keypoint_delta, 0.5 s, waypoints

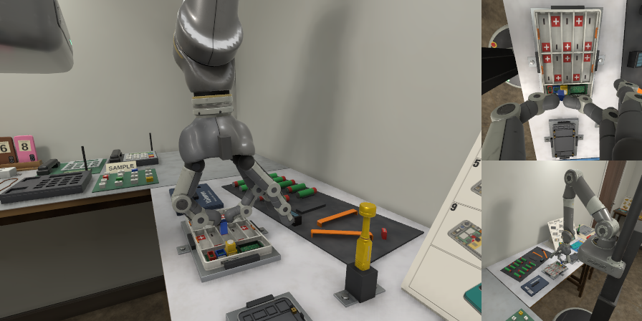R -34 198 388, 4 100 2, 95 -4 30, 5, tips 0 -16 158, 30 102 173, 0 12 160, -30 102 173. Camera 270, -1 24 97, 100 3 0

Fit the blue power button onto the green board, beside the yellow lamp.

R495519491503500500493501500t500503498i500498501m500496498r500498501
